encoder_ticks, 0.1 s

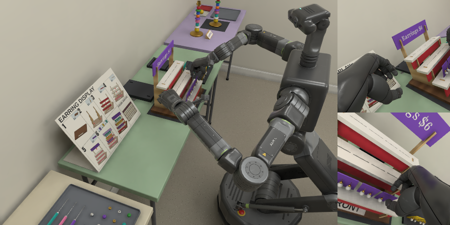R joints 94 32 -88 110 -134 83 -97, 534 -73 139, 12 2 -99, 99 -4 12, 12, tips 15 27 124, 15 64 126, 7 45 69, -10 41 63, -22 39 57. L joints 39 75 -23 109 106 -39 -8, 509 291 224, 30 -48 -82, -78 37 -50, 30, tips 15 -25 125, 21 -70 126, 4 -69 125, -13 -70 121, -28 -72 109. Torso joints 240. Base. Camera 106 1131 977, 34 -68 -66, -89 -45 0
3115,2415,1050,3303,529,2997,942,12,15,27,124,15,64,126,7,45,69,-10,41,63,-22,39,57,2493,2905,1791,3285,3250,1600,1959,30,15,-25,125,21,-70,126,4,-69,125,-13,-70,121,-28,-72,109,240,0,0,2048

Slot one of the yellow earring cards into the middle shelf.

3138,2416,1066,3303,558,3011,929,9,15,30,125,16,63,126,7,45,71,-10,41,65,-22,39,59,2493,2905,1791,3285,3251,1601,1958,31,15,-24,125,21,-70,125,4,-70,125,-13,-70,121,-27,-72,109,240,0,0,2048
